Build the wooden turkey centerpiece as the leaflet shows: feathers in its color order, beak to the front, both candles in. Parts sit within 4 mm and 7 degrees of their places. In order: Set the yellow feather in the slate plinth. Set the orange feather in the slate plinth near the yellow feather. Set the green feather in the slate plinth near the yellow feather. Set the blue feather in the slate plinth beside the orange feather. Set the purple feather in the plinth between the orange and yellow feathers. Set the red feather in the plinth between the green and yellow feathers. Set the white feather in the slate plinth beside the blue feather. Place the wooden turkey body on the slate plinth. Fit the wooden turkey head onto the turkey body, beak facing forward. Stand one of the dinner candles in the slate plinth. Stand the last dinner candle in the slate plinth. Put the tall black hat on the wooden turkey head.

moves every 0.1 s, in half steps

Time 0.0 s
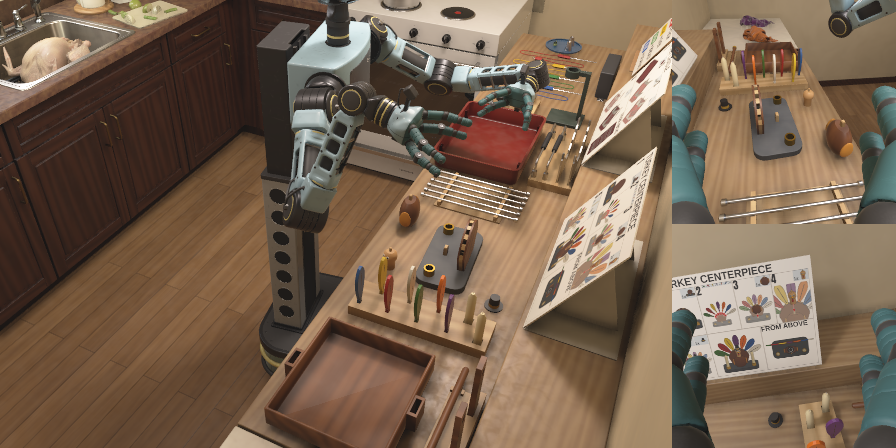C539 R559678533584524452448513416112t519434631i519566631m481566631r481434631e483734554 L616722645442514420419499559112t519566631i519434631m481434631r481566631e585734728

R498498502 L498498502
R498494504 L498494502
R498480504e500482500 L498482502e500480498
R498462504e500464500 L498464504e500462498
R498446502e500448498 L498446504e502448498
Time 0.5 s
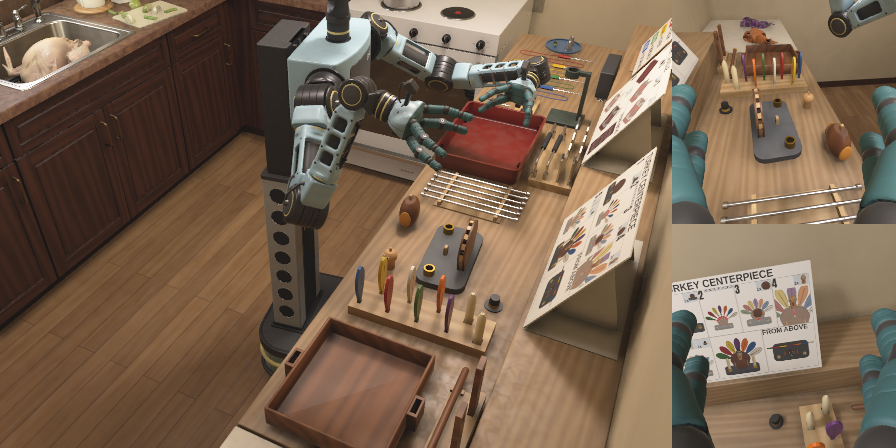C539 R559673533584524452448513416112t519434631i519566631m481566631r481434631e483731554 L617718645442514420419499559112t519566631i519434631m481434631r481566631e585731728

R496438504e500440494 L496438504e502446498
R498438504e500440494 L498438502e504446498
R498444502e500446498 L498446502e502448498
R498450502e500450500 L498450502e502448498
R498454502e498456504 L498454502e500450498
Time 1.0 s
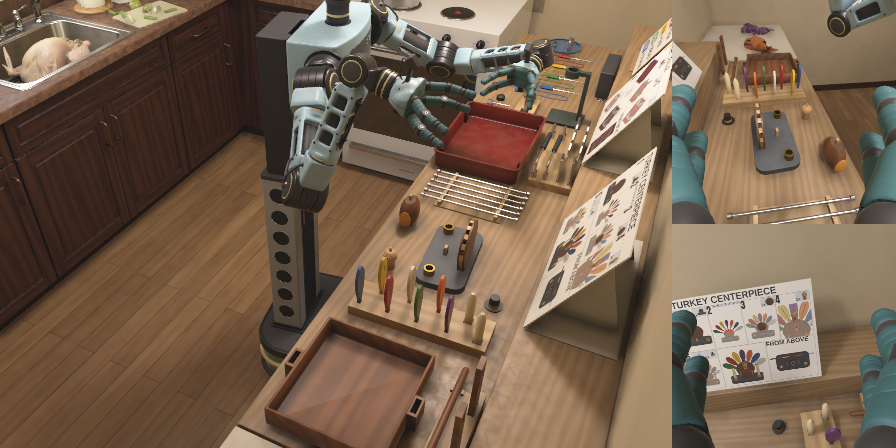C539 R559662533584524452448513416112t519434631i519566631m481566631r481434631e483718553 L616706645442515420419499559112t519566631i519434631m481434631r481566631e585719728

R498464502e498466508 L498464504e498456498
Le498472498
hold
hold
hold
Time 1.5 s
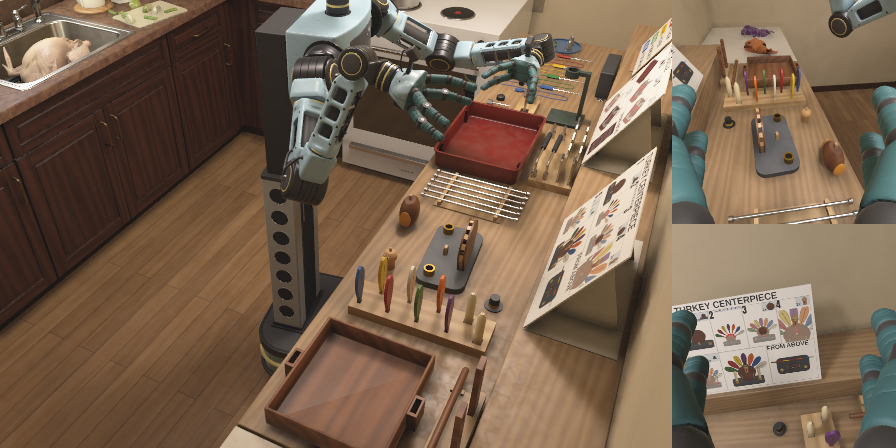C539 R559657532584524452448513416112t519434631i519566631m481566631r481434631e483714555 L616702645442514420419499559112t519566631i519434631m481434631r481566631e585713728

L498498502
hold
B500500499
B500498493
B499495483
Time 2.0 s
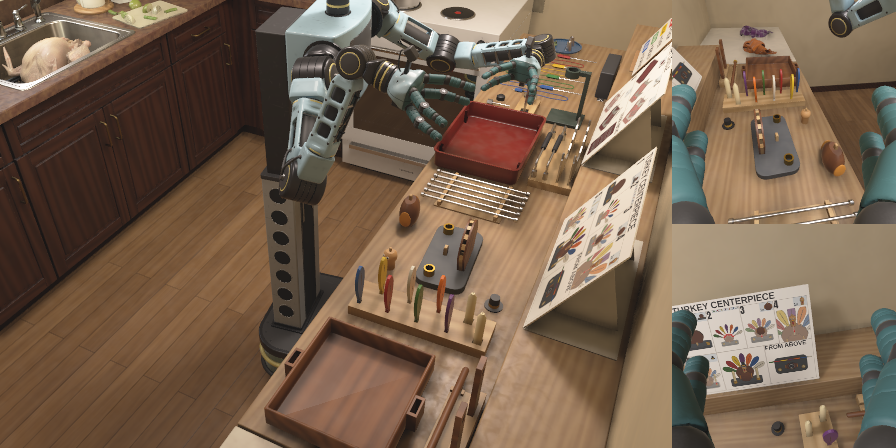C539 R557657532583524451447513416112t519434631i519566631m481566631r481434631e482714554 L616702643441514421420499560112t519566631i519434631m481434631r481566631e585713727

B499491473
B498488463
B497485454
R494500498 B497482446
B497480438
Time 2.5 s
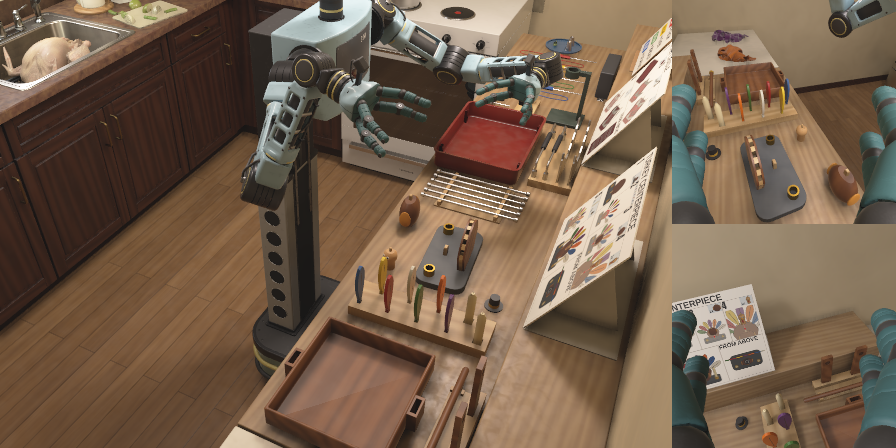C539 R532657517575524439435513425112t519434631i519566631m481566631r481434631e460714551 L607702619430514430429499571112t519566631i519434631m481434631r481566631e588713706

B496478432
B495477427
B495476424
B495475422
B495475421
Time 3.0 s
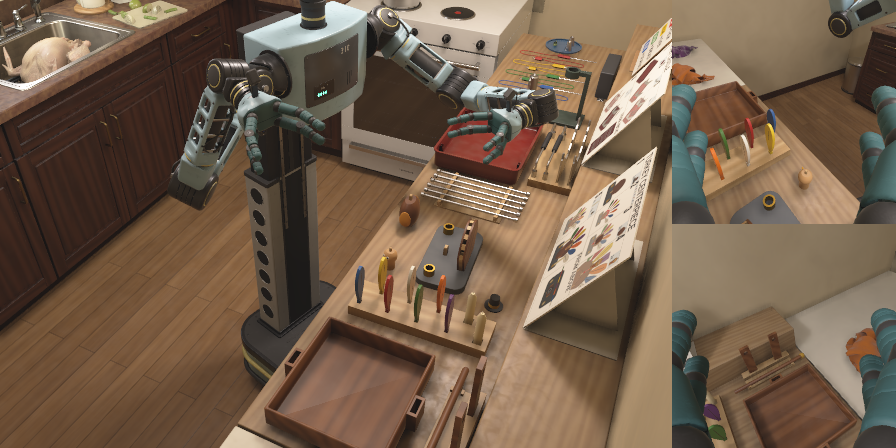C539 R474657500553524419415513448112t519434631i519566631m481566631r481434631e420714554 L576702575412514455455499589112t519566631i519434631m481434631r481566631e586713667

B495475422
B495476424
B496477428
B496479433
B496481439
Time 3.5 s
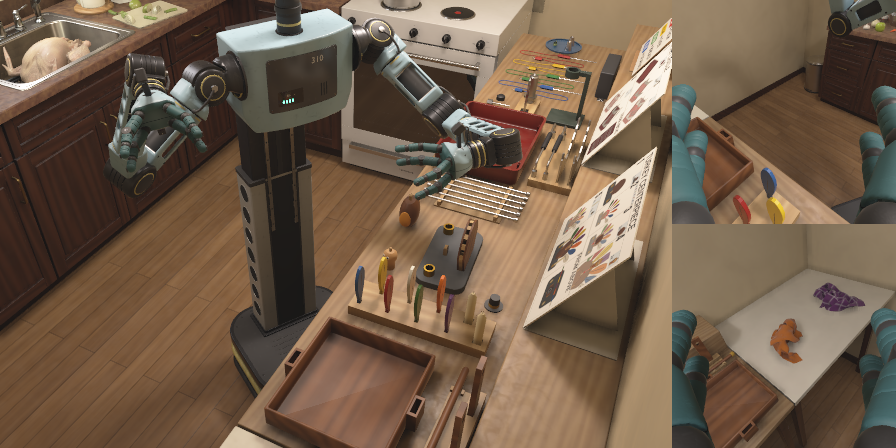C539 R424657500531524408405513471112t519434631i519566631m481566631r481434631e382714567 L542702546403515479478499598112t519566631i519434631m481434631r481566631e573713629

B497483446
B498485454
B498488464
B499492474
B500495484
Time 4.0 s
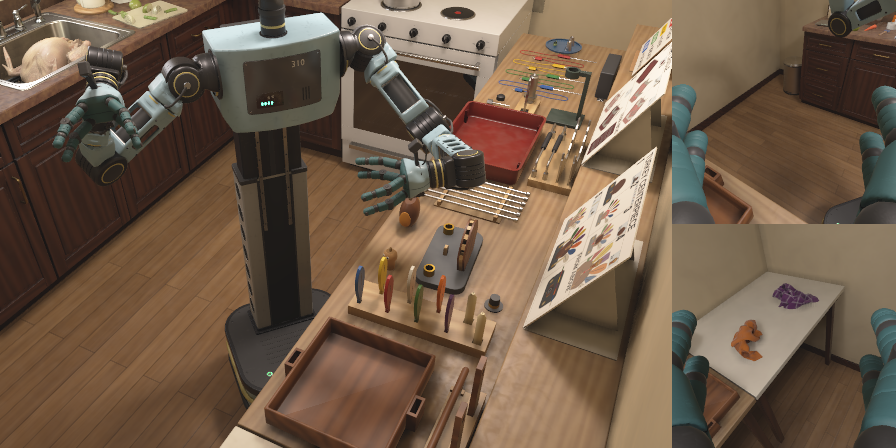C539 R392657507515524404402513487112t519434631i519566631m481566631r481434631e363714580 L516702533401515495495499600112t519566631i519434631m481434631r481566631e561713610

hold
hold
hold
hold
hold
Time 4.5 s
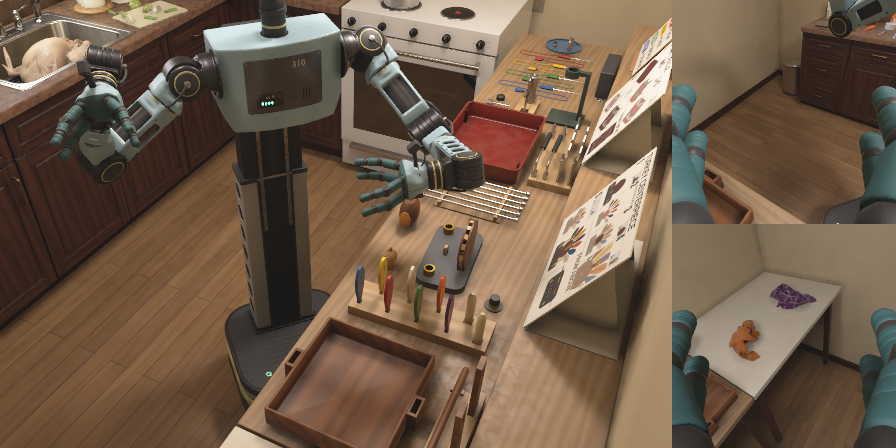C539 R392657507515524404402513488112t519434631i519566631m481566631r481434631e362714580 L516702533401514496495499600112t519566631i519434631m481434631r481566631e560713609

hold
hold
hold
L502500504t500499500i500501500m500501500r500499500
L504506506502496498500t500488500i500512500m500512500r500488500
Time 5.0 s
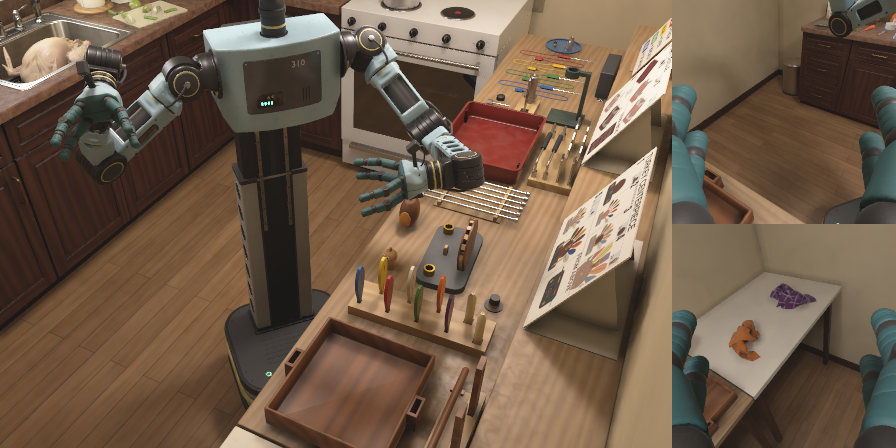C539 R392657507515524404402513488112t519434631i519566631m481566631r481434631e362714580 L516702533401515495495499600112t519565631i519434631m481434631r481566631e560713609

L506514510502492496500
L510528516506484490500t500489500i500511500m500511500r500489500
L517540522508476486500t500489500i500511500m500511500r500489500
L521552527510468484500t500489500i500511500m500511500r500489500
L523560531511466482500t500489500i500511500m500511500r500489500
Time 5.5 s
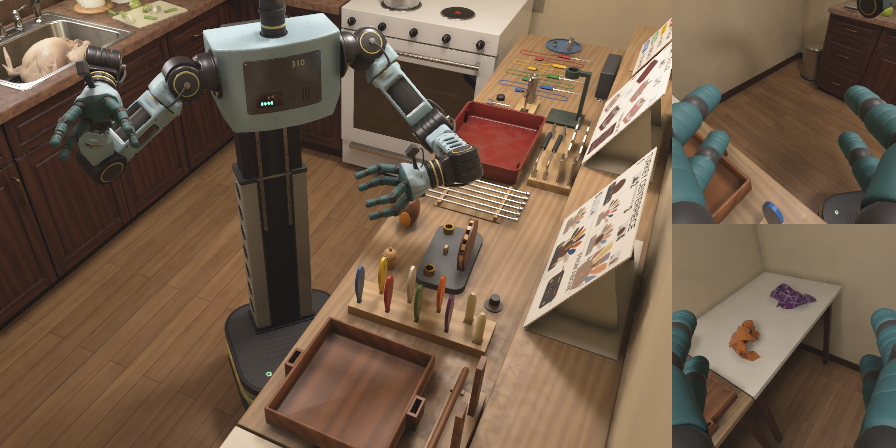C539 R392657507515524404402513488112t519434631i519566631m481566631r481434631e362714580 L518709535404523482481495598082t519548631i519450631m481450631r481550631e565718619

L523564531513464482500t500489500i500511500m500511500r500489500
L525566531513464480500t500489500i500511500m500511500r500489500
L525566531513464480500t500489500i500511500m500511500r500489500
L523564531513464480500t500488500i500511500m500511500r500489500
L521564529513464480500t500495500i500512500m500512500r500489500
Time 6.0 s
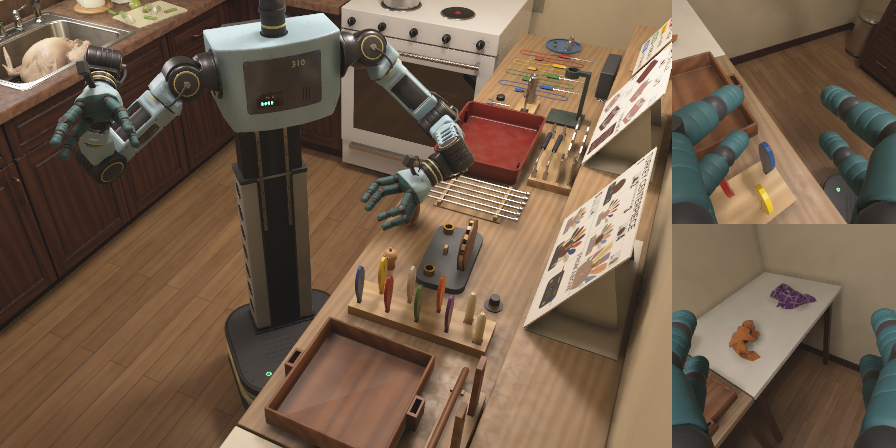C539 R392657507515524404402513488112t519434631i519566631m481566631r481434631e362714580 L524726542420542458450490586047t519530631i519467632m481467632r481533632e571722638

L521564529513464480500t500494500i500505500m500505500r500495500
L523566529513464480500i500505500m500505500r500494500
L523566529513462480500t500492498i500508498m500508498r500491498
L521566529513462478500t500499499i500502499m500502499r500498499
L521564529511464478500t500501500i500501500m500501500r500499500
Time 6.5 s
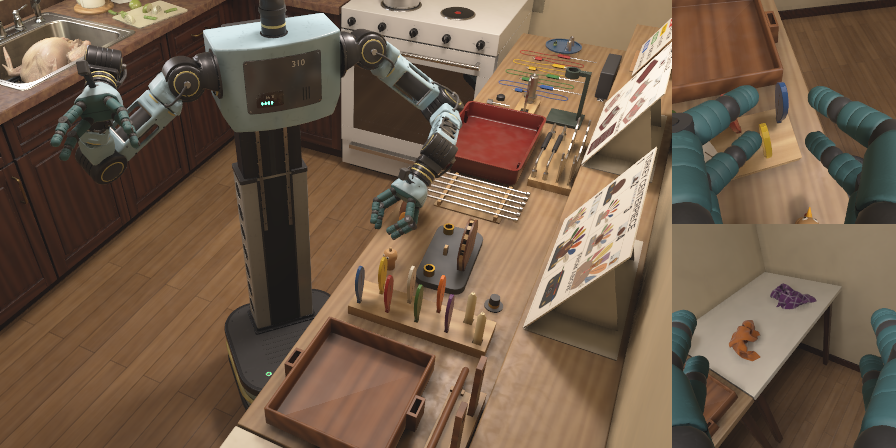C539 R392657507515524404402513488112t519434631i519566631m481566631r481434631e362714580 L530742548443559442425493566033t519524630i519475631m481475631r481524631e575720653

L519564527511464480500
L519562523511466482500
L513558518510470484500
L508550510508476486500
L502538502506484490500
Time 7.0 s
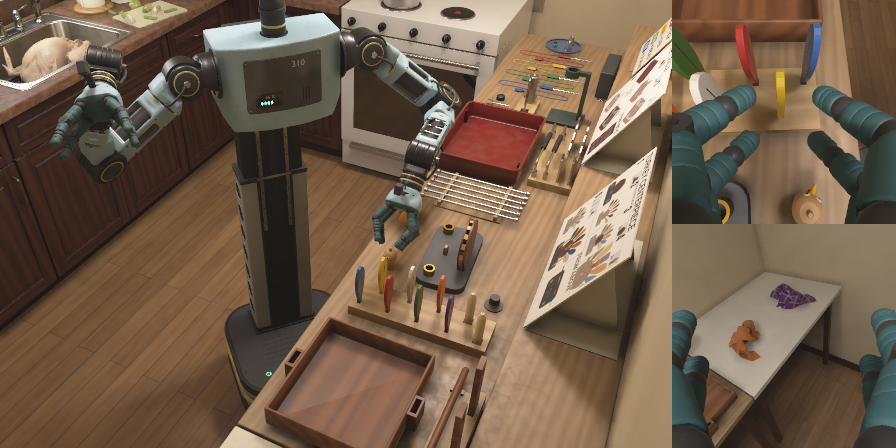C539 R392657507515524404402513488112t519434631i519566631m481566631r481434631e362714580 L534755551466569437412499547037t519526631i519474631m481474631r481526631e574720659

L498524496
L498514496
hold
hold
hold
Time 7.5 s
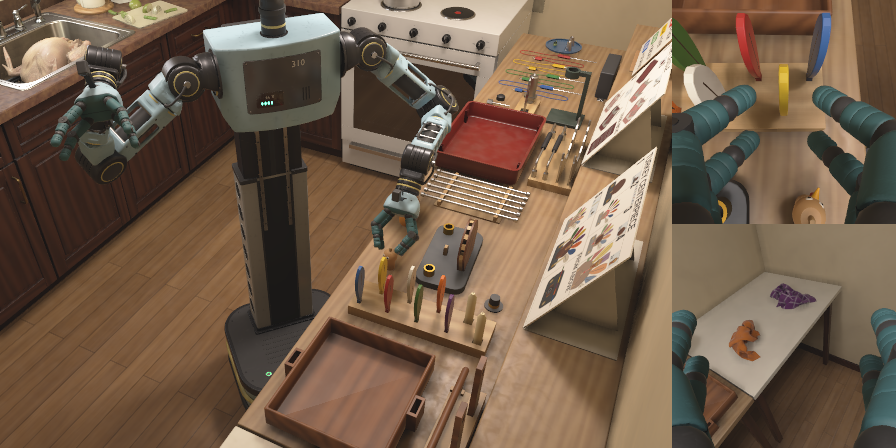C539 R392657507515524404402513488112t519434631i519566631m481566631r481434631e362714580 L533758550468571437411500545037t519526631i519474631m481474631r481526631e573722659

hold
hold
L500498504
hold
L502498504
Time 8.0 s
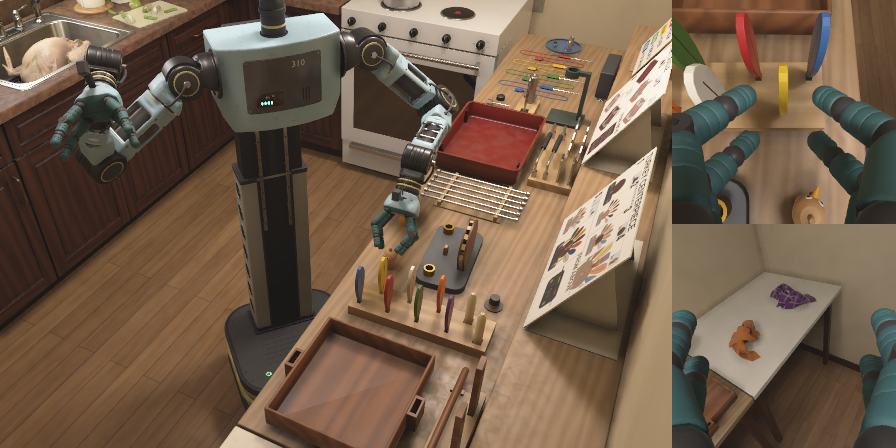C539 R392657507515524404402513488112t519434631i519566631m481566631r481434631e362714580 L533758550468571437411500545037t519526631i519474631m481474631r481526631e573722659

hold
hold
hold
L498504498t500495500i500506500m500506500r500494500
L494510492
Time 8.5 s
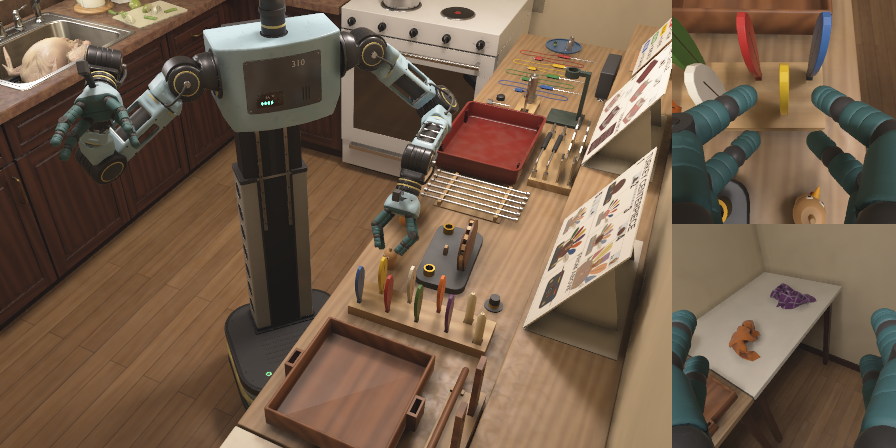C539 R392657507515524404402513488112t519434631i519566631m481566631r481434631e362714580 L533758550468571437411500545033t519524631i519476631m481476631r481524631e573722659

L489520482t500495500
L485530474t500495500i500506500m500506500r500494500
L483534470t500495500i500506500m500506500r500494500
L483534470500498500500t500495500i500506500m500506500r500494500
L487526476t500495500i500506500m500506500r500494500
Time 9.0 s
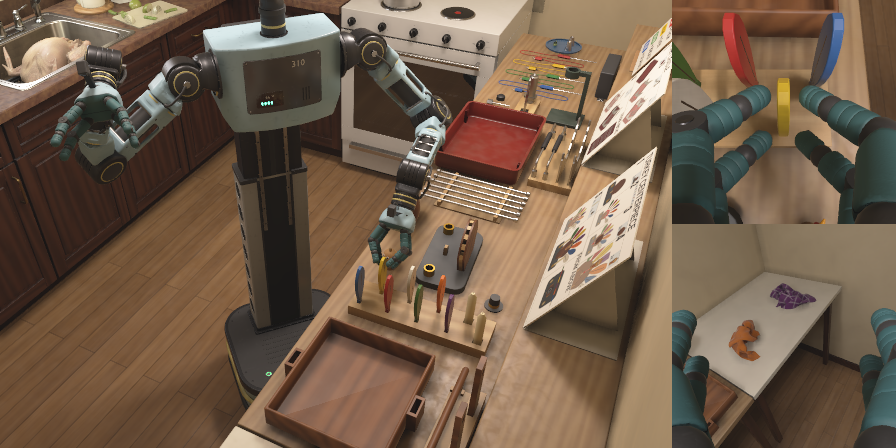C539 R392657507515524404402513488112t519434631i519566631m481566631r481434631e362714580 L530765544468571437411500545017t519517631i519484631m481484631r481515631e568727653

L492518484t500495500i500506500m500506500r500494500
L496510492500500500500t500495500i500506500m500506500r500494500
Lt500495500i500506500m500506500r500494500
Lt500495500i500506500m500506500r500494500
Lt500499499i500502499m500503499r500497499
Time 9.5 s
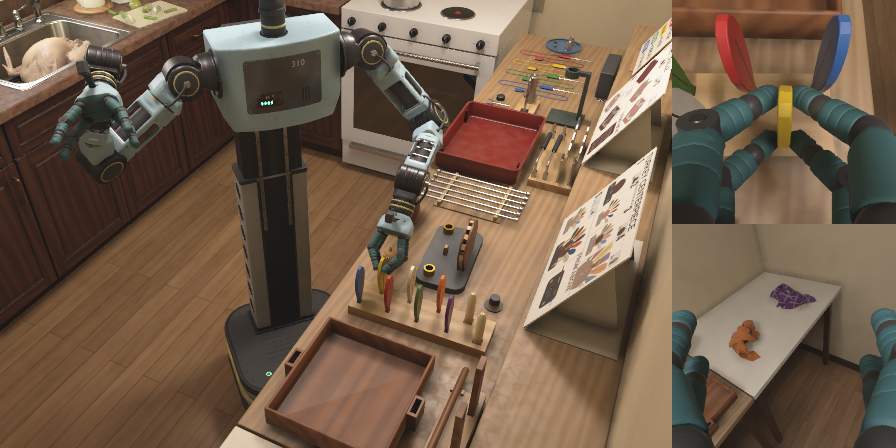C539 R392657507515524404402513488112t519434631i519566631m481566631r481434631e362714580 L529767542469571437410500545005t519511632i519490632m481489632r481510632e566729651

Lt500495498i500508496m500509496r500491496
Lt500492495i500514492m500515492r500485492
Lt500489495i500517491m500518491r500482491
Li500516492r500483491
Li500515493
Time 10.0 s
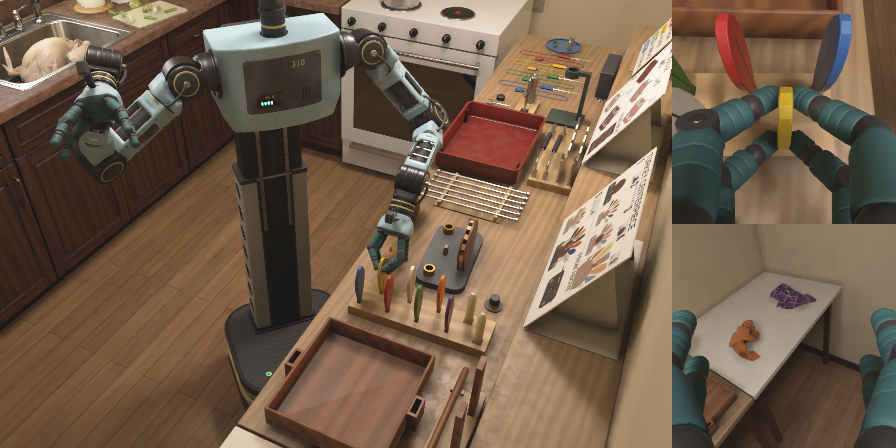C539 R392657507515524404402513488112t519434631i519566631m481566631r481434631e362714580 L529767542469571437410500545003t519510630i519491631m481491631r481509631e566729651

L500496502
L500490502t500491496
L500482502
L500466502
L502452502
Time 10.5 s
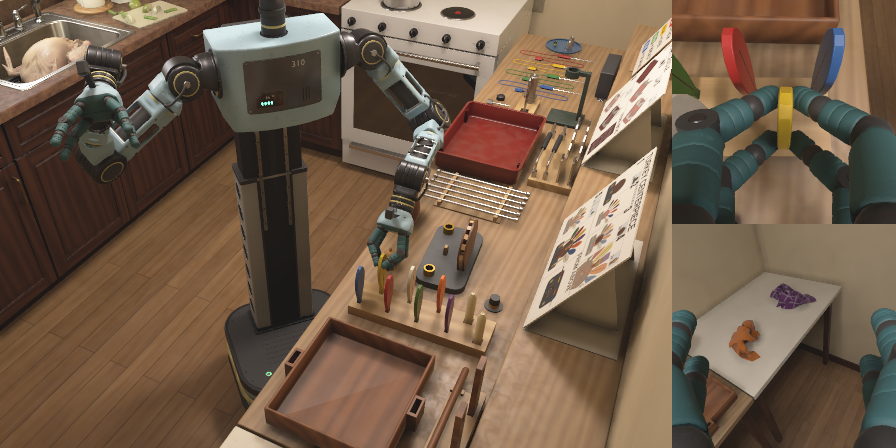C539 R392657507515524404402513488112t519434631i519566631m481566631r481434631e362714580 L529763542469571437410500544003t519510630i519491631m481491631r481509631e567729650

L504436504
L506426508498500502500e524478497
L514418516496500502500
L527412523494500502500
L541408535492500504500
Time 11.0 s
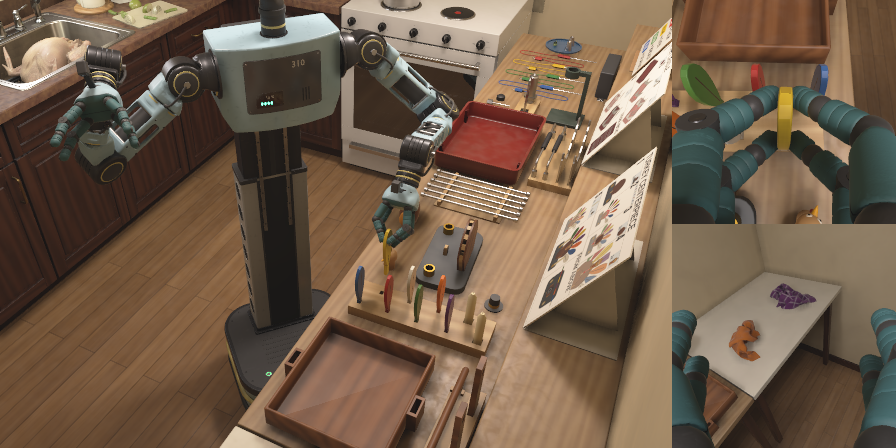C539 R392657507515524404402513488112t519434631i519566631m481566631r481434631e362714580 L533746544468569435410500544003t519510630i519491631m481491631r481509631e572723651

L551404542490498506500
L557404548488498506500
L562406550486498506500
L566418554486500506500
L572434558486500506500e507444586
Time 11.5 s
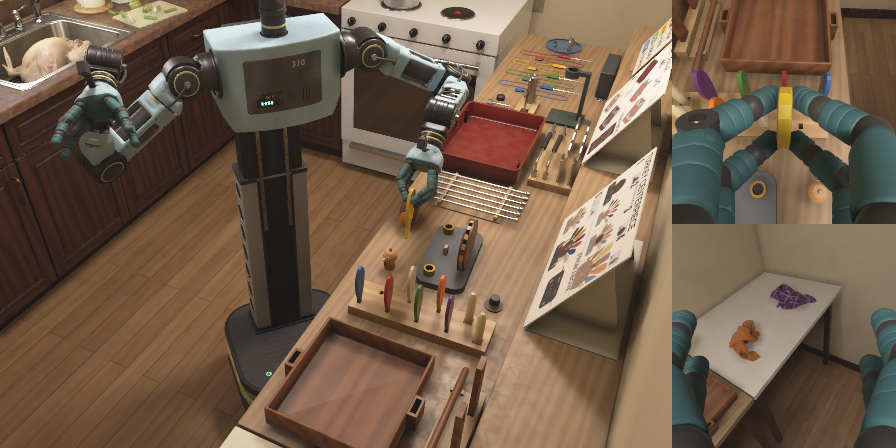C539 R392657507515524404402513488112t519434631i519566631m481566631r481434631e362714580 L545727554466562429410500543003t519510630i519491631m481491631r481509631e581708666

L578456564488500506500e475494587
L588476571488498506500
L596492577488498504500
L602500581488498504500
L600508581488498504500
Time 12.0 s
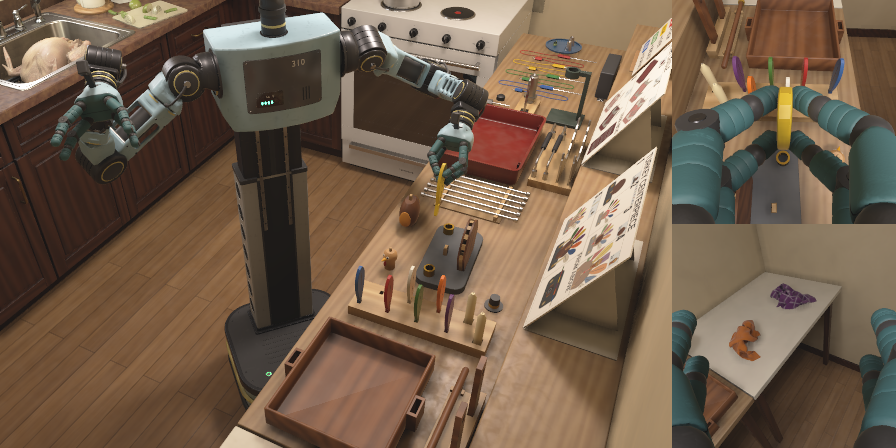C539 R392657507515524404402513488112t519434631i519566631m481566631r481434631e362714581 L564720569464553423409500542003t519510630i519491631m481491631r481509631e570714683

L598516581488498506500
L596528579488498506500
L594536575488498506500
L586546567488498504500
L574552558490498504500
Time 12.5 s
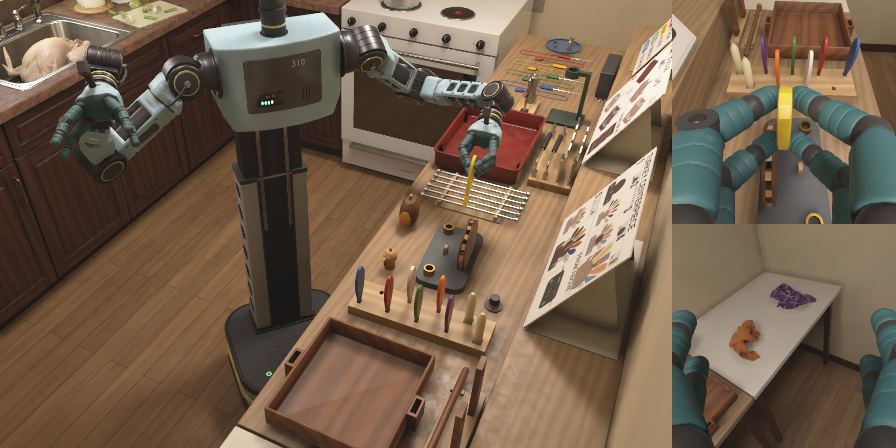C539 R392657507515524404402513488112t519434631i519566631m481566631r481434631e362714580 L586726586462543418409500541003t519510630i519491631m481491631r481509631e560721688

L553554540492498502500
L535550525496498502500
L516540512
L506526502e500500502
L500514500
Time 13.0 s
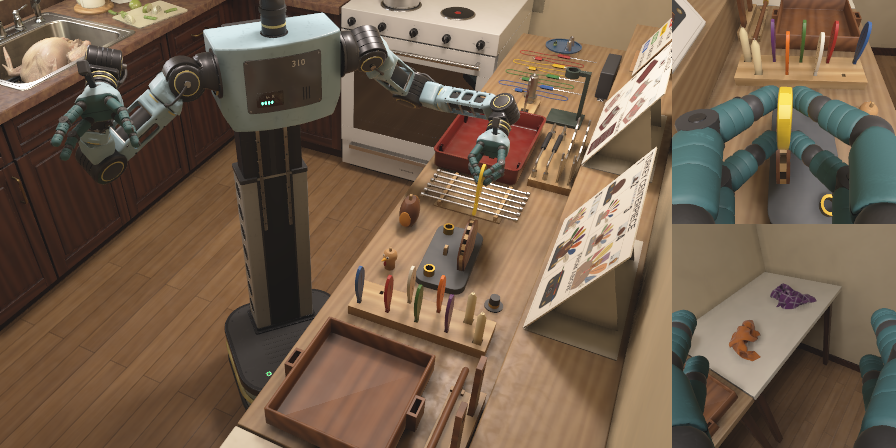C539 R392657507515524404402513488112t519434631i519566631m481566631r481434631e362714580 L594736590463539416409500541003t519510630i519491631m481491631r481509631e558724687

hold
hold
hold
hold
L500500500
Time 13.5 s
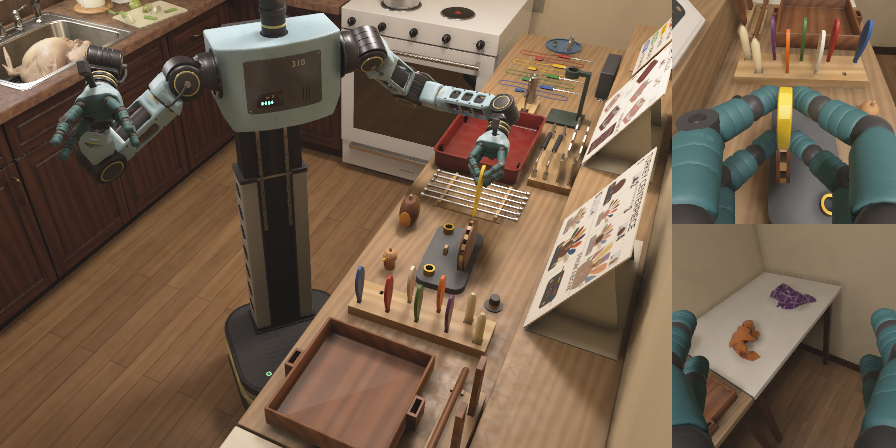C539 R392657507515524404402513488112t519434631i519566631m481566631r481434631e361714580 L594736591463539416409500541003t519510630i519491631m481491631r481509631e558724688

L498504500500496502500
L498506498500494502500
L496508498
L496510498
L498512498
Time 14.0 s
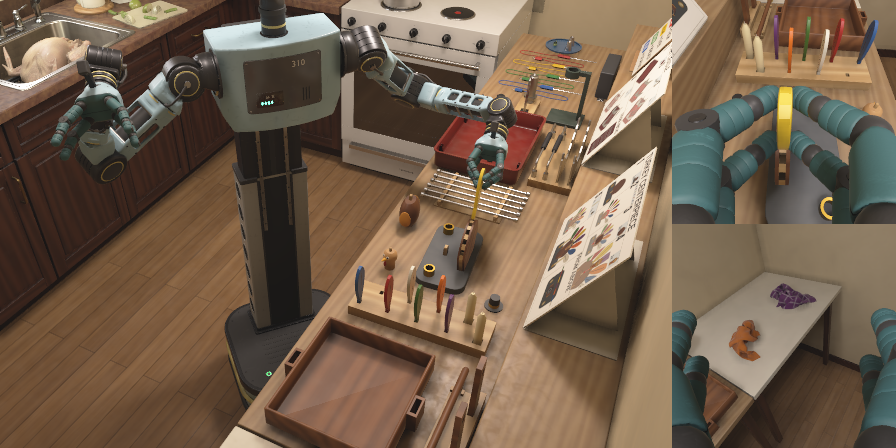C539 R392657507515524404402513488112t519434631i519566631m481566631r481434631e361714580 L593738590464539415408499538003t519510630i519491631m481491631r481509631e557724688

L498512498
L498512496
L498512496
L498512498
L498510498
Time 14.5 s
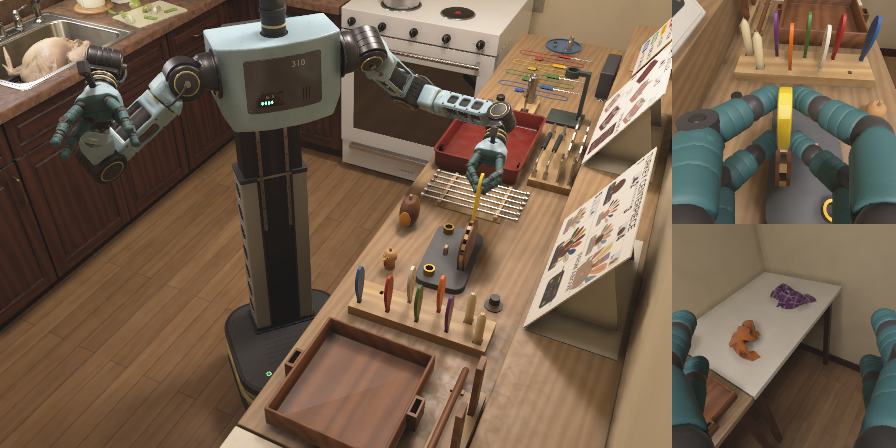C539 R392657507515524404402513488112t519434631i519566631m481566631r481434631e361714580 L593741589464539415408499538003t519510630i519491631m481491631r481509631e556725687

L496510498
L496512498t500492497m500518490
L496512498
L498512498
L498512498
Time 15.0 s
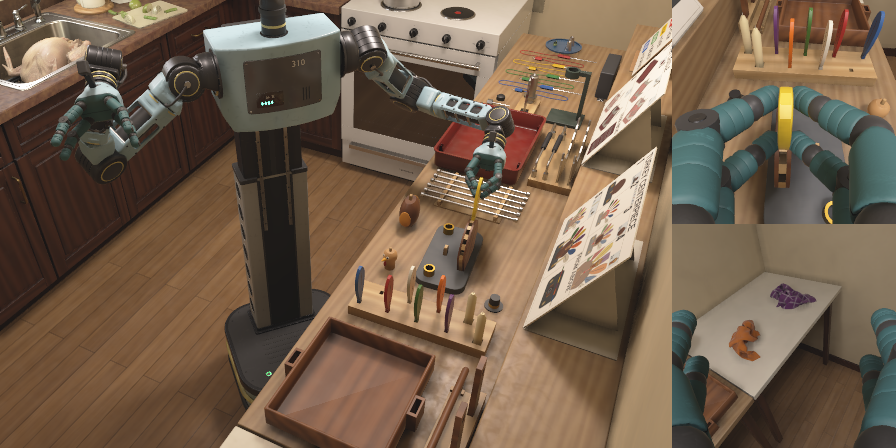C539 R392657507515524404402513488112t519434631i519566631m481566631r481434631e361714580 L592744588464539415408499538003t519510630i519491631m481491631r481509631e556726686

L498512498
hold
hold
hold
hold
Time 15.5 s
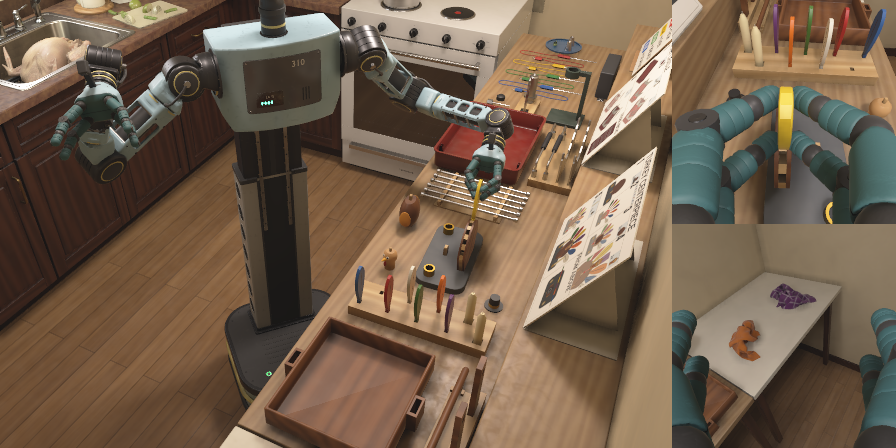C539 R392657507515524404402513488112t519434631i519566631m481566631r481434631e362714580 L592745587465539415408499538003t519510630i519491631m481491631r481509631e556726686

Lt500494498i500511495m500513494r500487494
L498502500500500502500t500498499i500504498m500505498r500495498
Lt500501500i500499500m500499500r500501500
Lt500503500i500497500m500497500r500503500
L500502500t500505500i500495500m500495500r500505500
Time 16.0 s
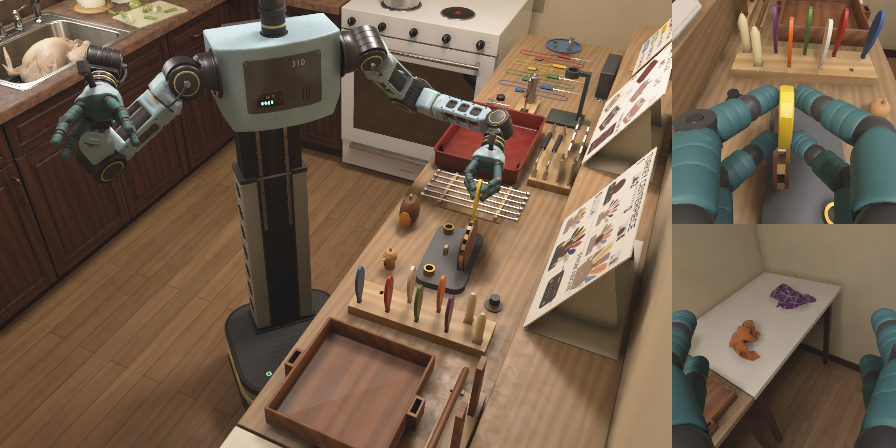C539 R392657507515524404402513488112t519434631i519566631m481566631r481434631e361714580 L592745587464539415408498538007t519512631i519490631m481489631r481511631e556727686

Lt500516500i500483500m500483500r500517500
Lt500513500m500485500r500515500
Li500488500m500489500r500511500
Li500495500
hold
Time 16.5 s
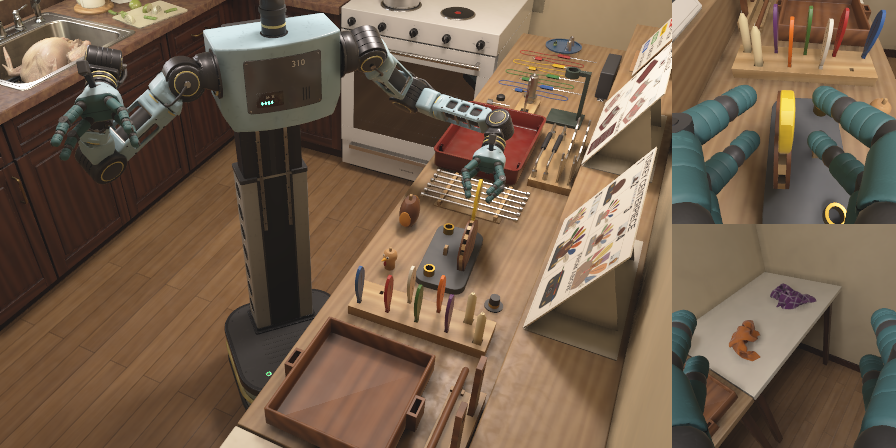C539 R392657507515524404402513488112t519434631i519566631m481566631r481434631e361714580 L592745587464539415408498538036t519526631i519474631m481474631r481526632e556727686

L500498504
L502496510
L505492518
L511484532
L517478544
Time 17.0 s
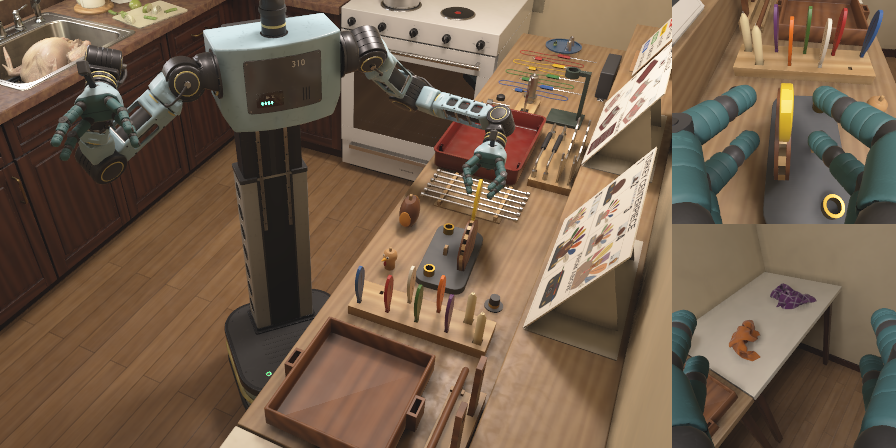C539 R392657507515524404402513488112t519434631i519566631m481566631r481434631e361714580 L594743591464539415408498538036t519526631i519474631m481474631r481526632e555726687

L531476547502500498500
L547478543504500498500
L569482528506502496500
L586488511510502496500
L592492489514502494500
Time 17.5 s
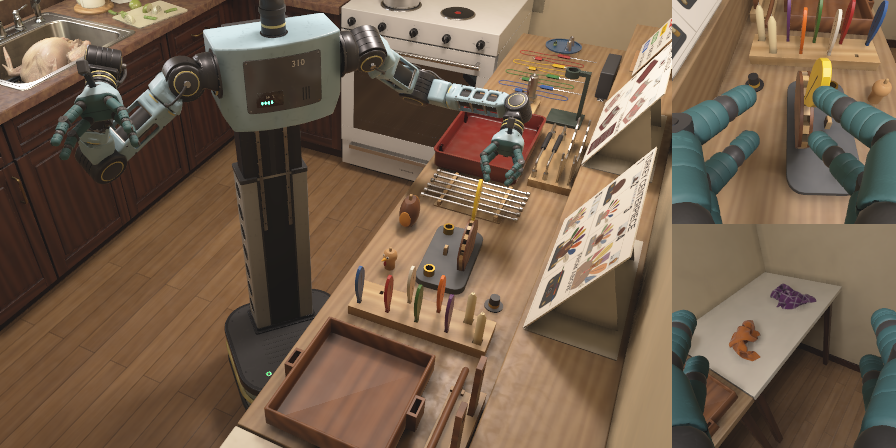C539 R392657507515524404402513488112t519434631i519566631m481566631r481434631e361714580 L608740597464543417408499539036t519526631i519474631m481474631r481526632e562721686

L585496467516502494500
L556496444516500492500e567452452
L524496425518500489500e551460458
L487496408518500489500e537470463
L461496395516500490500
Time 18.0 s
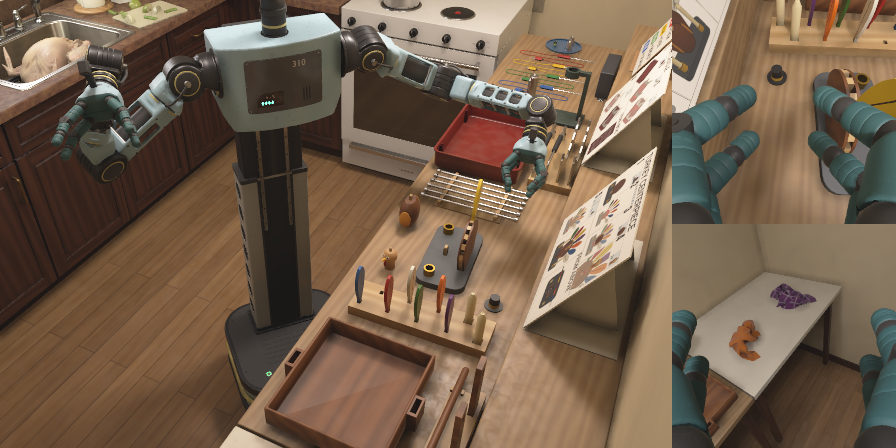C539 R392657507515524404402513488112t519434631i519566631m481566631r481434631e362714580 L615740582466556424409499541037t519526631i519474631m481474631r481526632e576712675

L443498392516500492500
L433504394516502492500
L425512402516502492500
L415518408516502492500
L407524417514502492500
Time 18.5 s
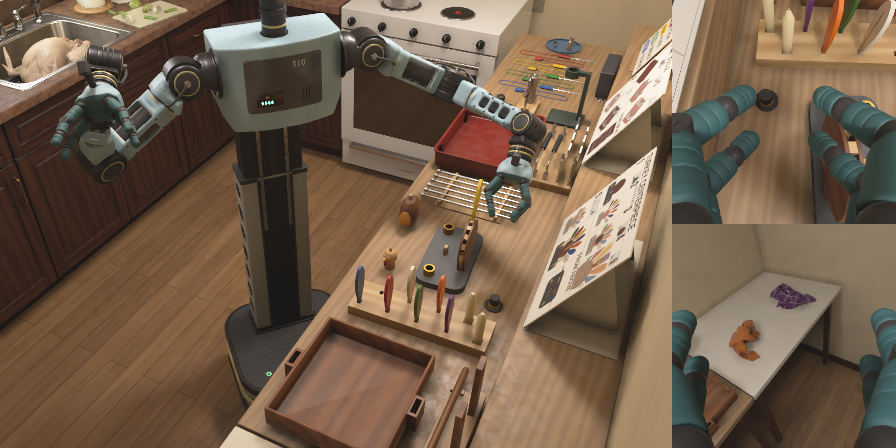C539 R392657507515524404402513488112t519434631i519566631m481566631r481434631e362714580 L600743559468567433409499542037t519526631i519474631m481474631r481526632e581710665

L402526421514502492500
L398530423514502492500
L396530423516502492500
L398530423514502492500
L402530427514502492500
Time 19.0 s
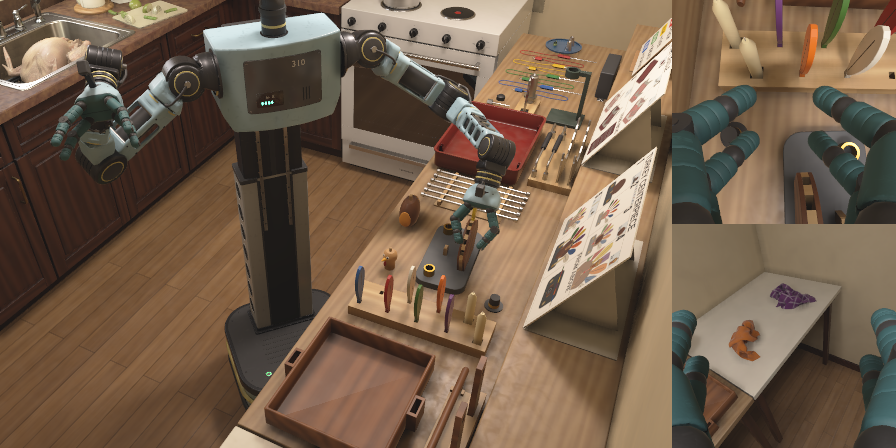C539 R392657507515524404402513488112t519434631i519566631m481566631r481434631e362714580 L580750544471576442410499543037t519526631i519474631m481474631r481526632e579714651

L416530434512502494500
L430528446508502496500
L453524463504502496500
L471518479502500498500
L488510490
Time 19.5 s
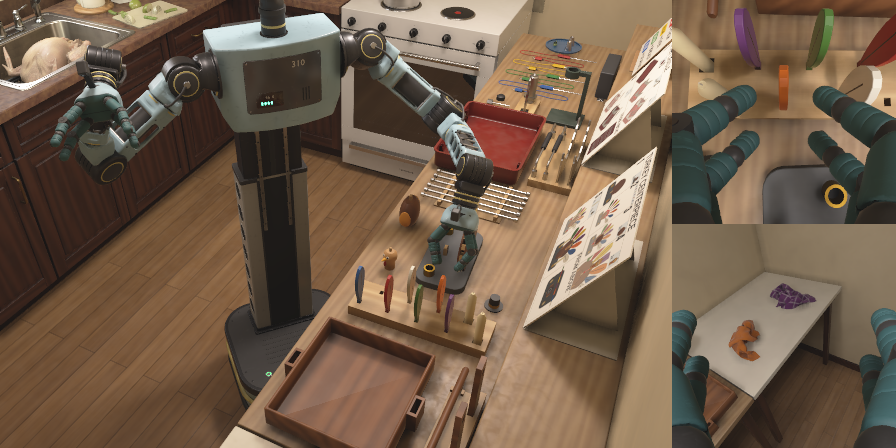C539 R392657507515524404402513488112t519434631i519566631m481566631r481434631e362714580 L566756532474581447410500544037t519526631i519474631m481474631r481526632e574719638

hold
hold
hold
L498504498t500496501i500505500m500506500r500494500
L496512494
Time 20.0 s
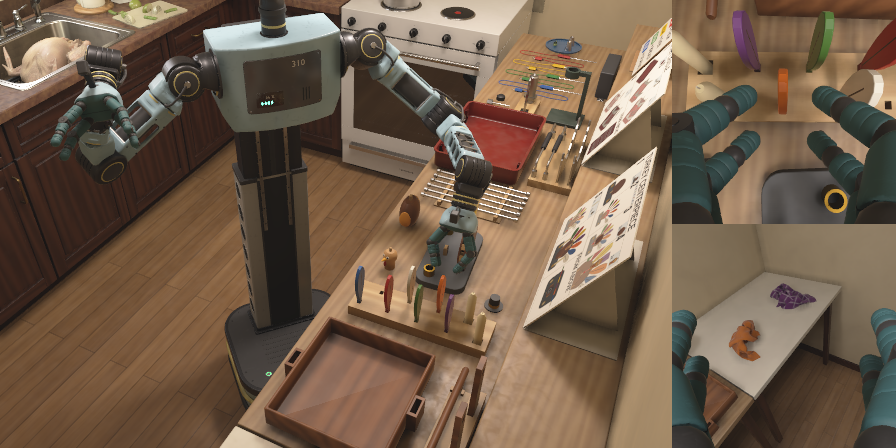C539 R392657507515524404402513488112t519434631i519566631m481566631r481434631e362714581 L565757532474581447410500544033t519525631i519476631m481476631r481524632e574719637

L494524486t500496500i500505500r500494500
L489534480t500494500i500505500m500506500r500494500
L487538476500502498500t500494500i500505500m500506500r500494500
L487538476i500505500r500494500
L491530482t500494500i500505500m500506500r500494500
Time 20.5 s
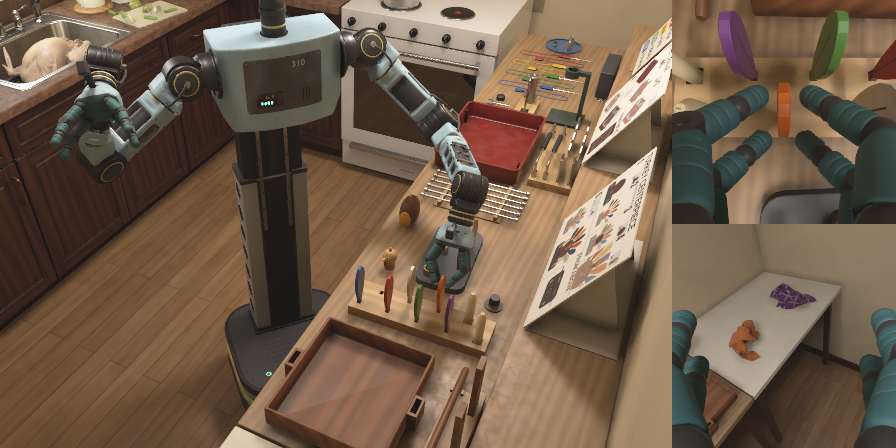C539 R392657507515524404402513488112t519434631i519566631m481566631r481434631e362714580 L563765526474581448411500545019t519517631i519483631m481484631r481516632e570721632

L494522490t500494500i500505500m500506500r500494500
L498510496t500494500i500505500r500494500
Lt500494500i500505500m500506500r500494500
Lt500494500i500505500m500506500r500494500
Lt500494500i500505500m500501500r500499500
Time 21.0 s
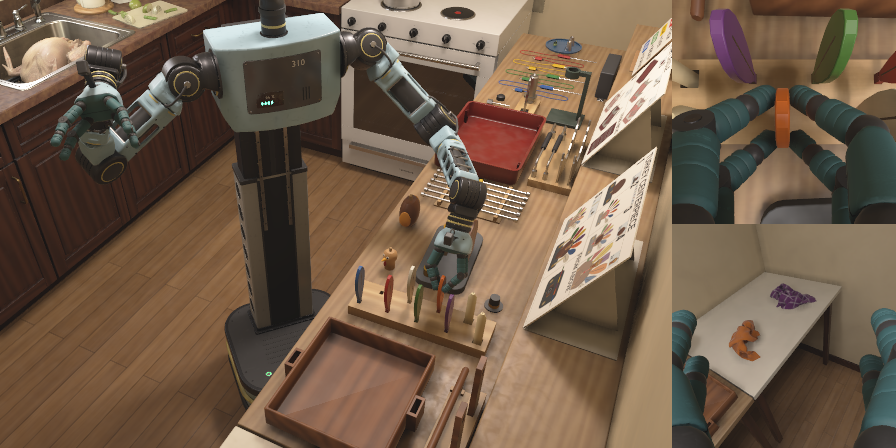C539 R392657507515524404402513488112t519434631i519566631m481566631r481434631e362714581 L563767525474581448411500545006t519510632i519488631m481489632r481510632e569722631

Lt500497498i500504498m500505497r500494497
Lt500494496i500511495m500512494r500487494
Lt500491494i500517491m500518491r500482490
Lt500490495r500482491
hold
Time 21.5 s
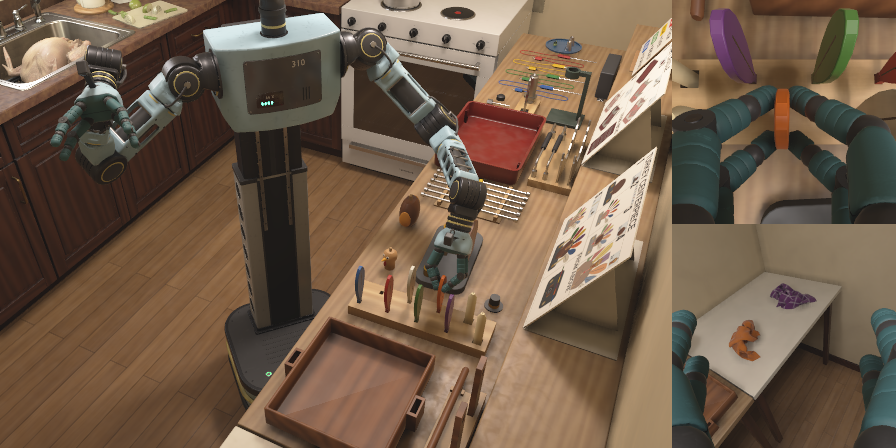C539 R392657507515524404402513488112t519434631i519566631m481566631r481434631e362714581 L563767525474581448411500545003t519508630i519490631m481490631r481508631e568722631

L500496502i500515493
L500490502
L500482502
L500468502
L500452502
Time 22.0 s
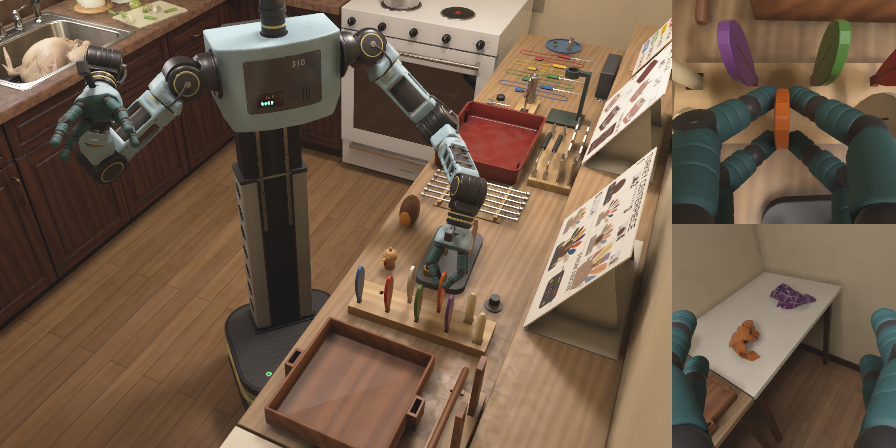C539 R392657507515524404402513488112t519434631i519566631m481566631r481434631e362714581 L563763525474581448411500545003t519508630i519490631m481490631r481508631e569721631

L500438506
L504430512502500500500
L513428526508500496500
L521430541514498494500
L532432561520498491500
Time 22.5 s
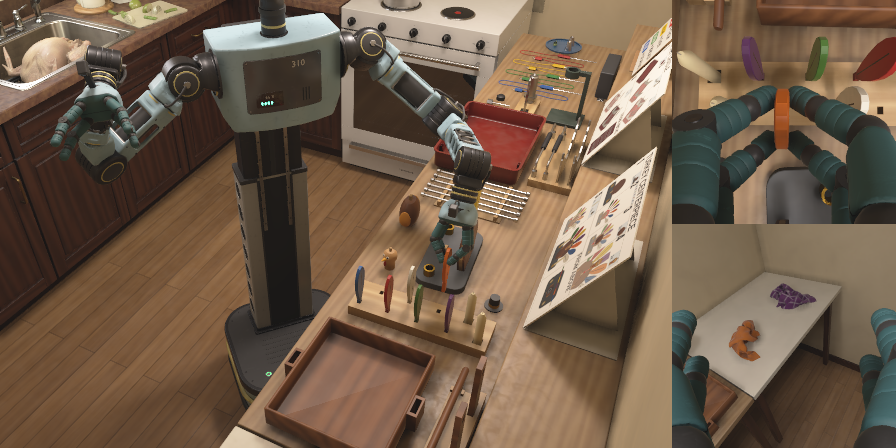C539 R392657507515524404402513488112t519434631i519566631m481566631r481434631e362714581 L564749529476584450410501544003t519508630i519490631m481490631r481508631e574717632

L538434579526496489500
L545434589528496487500
L547436593530496487500
L545446589530498489500
L540460581528498491500
